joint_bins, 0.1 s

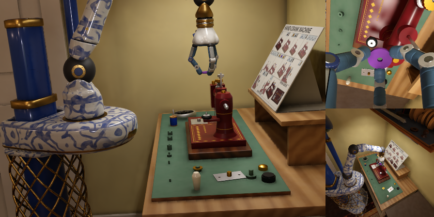R joints -32 18 -11 96 5 68 9, 462 190 287, -1 0 -100, 98 19 -1, 31, tips 0 -23 146, 21 12 146, -20 11 146. Torso joints 519. Base. Camera 888 -1104 482, -41 88 -23, 91 41 -7

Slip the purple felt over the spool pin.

128 137 131 111 127 137 121 28 128 128 128 128 128 128 128 128 128 128 128 128 128
